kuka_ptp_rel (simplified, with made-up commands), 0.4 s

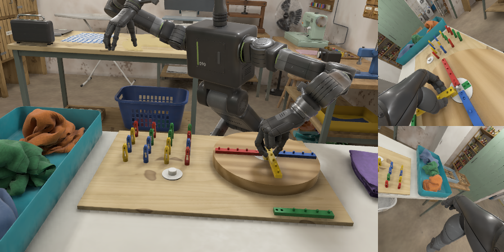R joints 135 53 -89 121 -90 90 -112, 437 -185 273, 0 0 -100, 100 0 0, 96, tips 15 -12 123, 21 106 124, 4 106 125, -13 107 122, -28 104 102. L joints 77 78 -60 76 114 -76 -58, 487 487 79, 0 0 -100, -61 79 0, 13, tips 15 -31 124, 24 -59 125, 7 -60 125, -10 -42 56, -22 -42 51. Torso joints 190. Base. Camera 1253 773 510, -72 -55 -42, -62 78 4

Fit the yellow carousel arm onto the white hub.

L: PTP_REL {A1 -0.73, A2 0.75, A3 -0.09, A4 1.22, A5 -0.02, A6 1.86, A7 -0.13}
L: GRIP(0.5)
